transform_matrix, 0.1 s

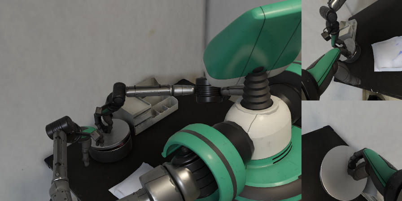R 649 118 836, -10 0 -100, 97 24 -9, 14, tips 15 34 123, 23 64 125, 6 62 124, -10 43 56, -22 42 51. L 496 264 915, -1 0 -100, -51 86 0, 83, tips 15 3 125, 24 -95 125, 6 -96 125, -10 -40 66, -21 -40 59. Base. Camera -272 590 1679, 64 -50 -57, -65 -75 -7
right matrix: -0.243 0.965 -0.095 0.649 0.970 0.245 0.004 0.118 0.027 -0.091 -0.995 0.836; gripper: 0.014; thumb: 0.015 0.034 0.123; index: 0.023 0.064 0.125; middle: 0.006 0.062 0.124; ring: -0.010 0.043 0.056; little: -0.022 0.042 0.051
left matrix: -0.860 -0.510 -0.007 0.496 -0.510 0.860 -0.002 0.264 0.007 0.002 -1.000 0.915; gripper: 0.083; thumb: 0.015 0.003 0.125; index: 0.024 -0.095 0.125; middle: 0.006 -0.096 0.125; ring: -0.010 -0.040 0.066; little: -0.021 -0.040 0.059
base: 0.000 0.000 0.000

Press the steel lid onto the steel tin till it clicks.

right matrix: -0.244 0.965 -0.097 0.647 0.969 0.246 0.007 0.117 0.031 -0.093 -0.995 0.832; gripper: 0.000; thumb: 0.018 0.060 0.112; index: 0.021 0.047 0.118; middle: 0.005 0.049 0.118; ring: -0.011 0.042 0.056
left matrix: -0.861 -0.509 -0.008 0.495 -0.509 0.861 -0.001 0.263 0.007 0.003 -1.000 0.915; thumb: 0.015 0.002 0.125; index: 0.024 -0.096 0.125; middle: 0.006 -0.096 0.126
